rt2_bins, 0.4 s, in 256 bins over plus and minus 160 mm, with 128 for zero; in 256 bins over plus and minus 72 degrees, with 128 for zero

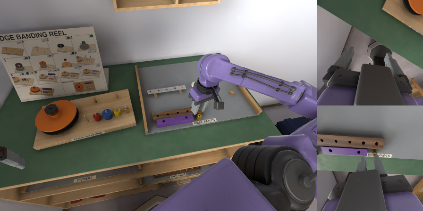R 343 -368 888, 1 1 -100, -10 -99 -1, 27. L 428 276 950, 0 0 -100, 0 -100 0, 94. Base. Head -31 52. Camera 113 -40 1383, 52 -32 -79, -52 -85 0

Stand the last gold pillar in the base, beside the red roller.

0 126 126 119 128 128 112 182 128 128 128 128 128 128 0 128 128 128 128 128
